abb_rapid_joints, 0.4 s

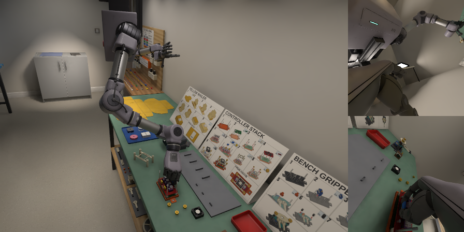R joints -25 38 87 -3 -77 102, 206 -628 48, -18 -5 -98, -3 -100 6, 4, tips 14 33 124, 22 60 125, 5 45 63, -12 43 55, -28 40 51. L joints -11 53 138 158 -36 -166, 359 107 497, 74 -64 18, 66 65 -39, 96, tips 15 12 123, 26 -105 124, 5 -106 125, -16 -106 122, -40 -102 103. Torso joints 619. Base. Camera 7 -1305 727, 24 87 -44, 97 -23 7
T_ROB_R: MoveAbsJ [-25.4,38.1,86.7,-2.6,-76.8,101.7], vmax, fine, tool0;
T_ROB_R: g_MoveTo 4.0;
T_ROB_R: Set_thumb [14.4,33.3,123.9];
T_ROB_R: Set_index [21.6,59.8,124.7];
T_ROB_R: Set_middle [5.0,44.7,62.9];
T_ROB_R: Set_ring [-11.8,42.9,55.4];
T_ROB_R: Set_little [-27.8,40.4,51.1];
T_ROB_L: MoveAbsJ [-11.1,52.6,138.4,158.1,-36.4,-166.2], vmax, fine, tool0;
T_ROB_L: g_MoveTo 96.0;
T_ROB_L: Set_thumb [15.1,12.0,123.1];
T_ROB_L: Set_index [25.9,-105.5,124.4];
T_ROB_L: Set_middle [5.0,-106.2,125.3];
T_ROB_L: Set_ring [-16.1,-106.3,121.7];
T_ROB_L: Set_little [-39.7,-102.1,103.2];
Set_torso [619.2];
Set_base [0.0,0.0,0.0];

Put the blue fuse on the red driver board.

T_ROB_R: MoveAbsJ [-25.1,37.2,85.8,-3.4,-76.2,101.6], vmax, fine, tool0;
T_ROB_R: g_MoveTo 0.0;
T_ROB_R: Set_thumb [21.5,58.4,113.9];
T_ROB_R: Set_index [19.6,37.1,113.9];
T_ROB_R: Set_middle [5.0,44.8,62.9];
T_ROB_R: Set_ring [-11.7,43.0,55.3];
T_ROB_R: Set_little [-27.6,40.5,51.1];
T_ROB_L: MoveAbsJ [-11.1,53.0,138.3,158.7,-36.3,-166.7], vmax, fine, tool0;
T_ROB_L: Set_thumb [15.0,12.0,123.1];
T_ROB_L: Set_index [25.9,-105.4,124.4];
Set_base [0.0,0.1,0.0];
